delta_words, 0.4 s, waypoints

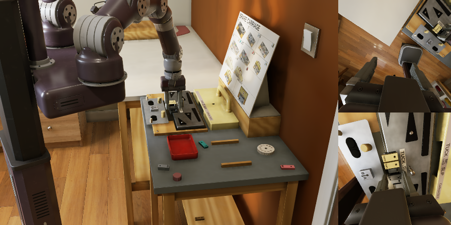R 8 644 1361, 0 100 0, 99 0 13, 40. L -232 409 1529, 0 100 0, 52 0 -85, 94. Base. Camera 688, -1 45 90, 100 1 0

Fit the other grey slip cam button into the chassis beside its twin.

R left 4 up 29 near 38 cw 2 L right 0 B500500500
